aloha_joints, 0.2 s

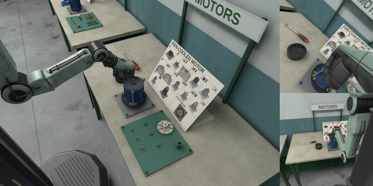R joints 14 -6 111 3 -69 -4, 531 -81 143, 0 1 -100, 99 -16 0, 0, tips 22 43 129, 25 67 130, 8 54 80, -13 51 70. Torso joints 840. Base. Camera 77 -704 835, 46 51 -72, 74 -67 0
[0.241, -0.096, 1.940, 0.052, -1.205, -0.077, 0.00, 0.022, 0.043, 0.129, 0.025, 0.067, 0.130, 0.008, 0.054, 0.080, -0.013, 0.051, 0.070, 0.840, 0.000, 0.000, 0.000]

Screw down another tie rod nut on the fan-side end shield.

[0.142, -0.108, 1.948, -0.169, -1.213, 0.270, 0.00, 0.024, 0.054, 0.123, 0.027, 0.058, 0.126, 0.008, 0.053, 0.078, -0.013, 0.051, 0.069, 0.840, 0.000, 0.000, 0.000]
